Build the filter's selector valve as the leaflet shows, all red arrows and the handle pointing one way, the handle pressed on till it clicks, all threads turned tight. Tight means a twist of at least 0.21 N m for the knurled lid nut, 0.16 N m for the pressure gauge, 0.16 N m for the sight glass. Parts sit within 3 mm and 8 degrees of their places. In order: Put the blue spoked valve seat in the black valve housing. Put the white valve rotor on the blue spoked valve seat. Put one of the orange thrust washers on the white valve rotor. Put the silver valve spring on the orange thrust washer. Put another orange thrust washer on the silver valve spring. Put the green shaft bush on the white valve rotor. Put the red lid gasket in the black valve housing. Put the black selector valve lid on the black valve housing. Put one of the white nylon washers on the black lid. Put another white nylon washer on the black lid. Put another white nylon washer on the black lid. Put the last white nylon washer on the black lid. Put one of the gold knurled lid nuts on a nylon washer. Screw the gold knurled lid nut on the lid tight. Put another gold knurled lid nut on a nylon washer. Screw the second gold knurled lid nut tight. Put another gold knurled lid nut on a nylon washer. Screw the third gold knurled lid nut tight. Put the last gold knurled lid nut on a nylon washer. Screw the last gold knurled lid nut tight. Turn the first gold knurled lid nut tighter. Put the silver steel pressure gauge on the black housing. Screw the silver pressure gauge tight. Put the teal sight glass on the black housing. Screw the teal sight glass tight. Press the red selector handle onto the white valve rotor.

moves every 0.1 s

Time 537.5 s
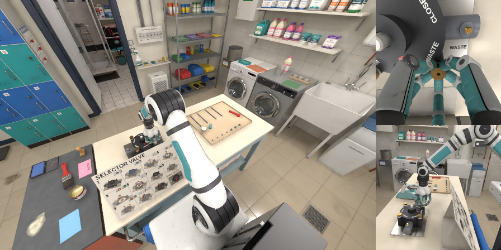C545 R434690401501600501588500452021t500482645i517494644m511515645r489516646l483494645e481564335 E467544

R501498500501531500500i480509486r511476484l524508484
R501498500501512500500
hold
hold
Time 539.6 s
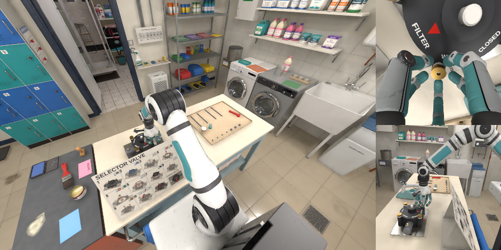C545 R434690400499600501563500577038t500473646i526492646m516522646r484522646l474492647e482564335 E467544

R501499500500447500500
R501499500499447500500
R502499499499448500500
R502499499500448500500
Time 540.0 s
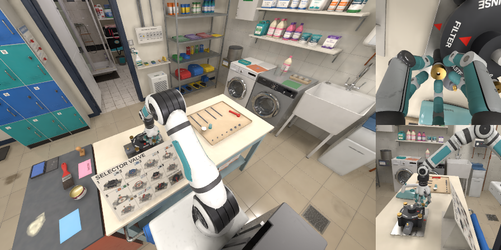C545 R434690400499600500490500600038t500473646i526492646m516522646r484522646l474492647e482564335 E467544

R502499499500447500500
R501499500500447500500
R502499500500447500500
R502499500500448500500
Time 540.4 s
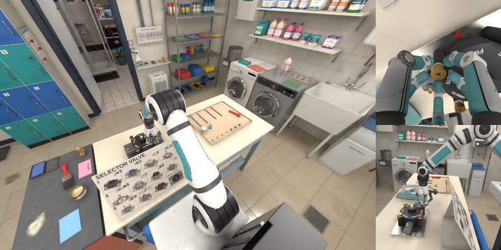C545 R434690400500600499423500563038t500473646i526492646m516522646r484522646l474492647e482564335 E467544

R502499500500448500500
R501499500500447500500
R501499500500447500500
R501499500500448500500
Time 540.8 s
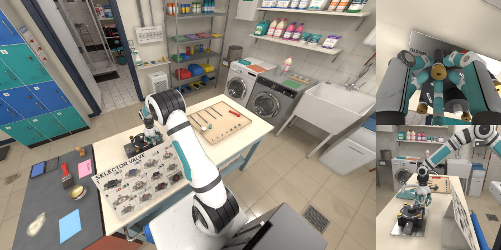C545 R435690400500600499400500490038t500473646i526492646m516522646r484522646l474492647e481565335 E467544

R501499500500448500500
R501499500500447500500
R501499500500447500500
R501499500500448500500
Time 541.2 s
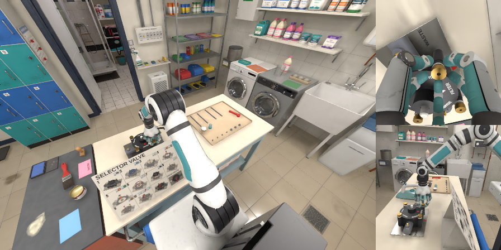C545 R434690401501600499436500423038t500473646i526492646m516522646r484522646l474492647e481565335 E467544

R501499500500448500500
R501499500500447500500
R501499499500447500500
R501499499500448500500
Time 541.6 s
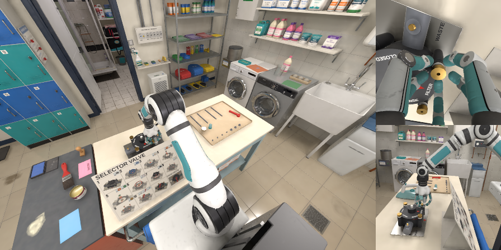C545 R434690401502600500509500400038t500473646i526492646m516522646r484522646l474492647e481565335 E467544

R501499500500451500500
R501499500500469501500
R501499499500489501500
hold
